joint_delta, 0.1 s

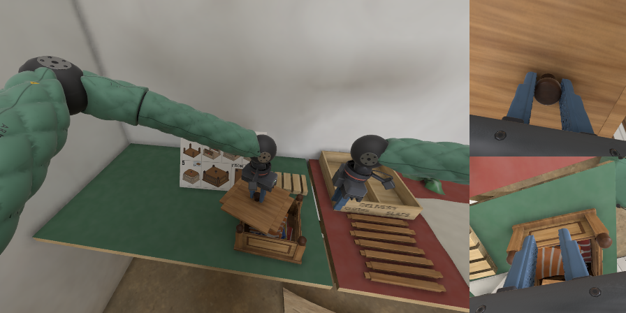R joints 111 82 -121 133 86 -75 -20, 530 -402 224, 3 10 -99, -94 33 0, 26. L joints 102 10 -114 107 95 -65 53, 619 -158 188, 0 0 -100, 65 76 0, 27. Torso joints 758. Camera 149 -18 732, 79 -10 -60, -13 -99 0

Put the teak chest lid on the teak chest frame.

L499484505493504497569473
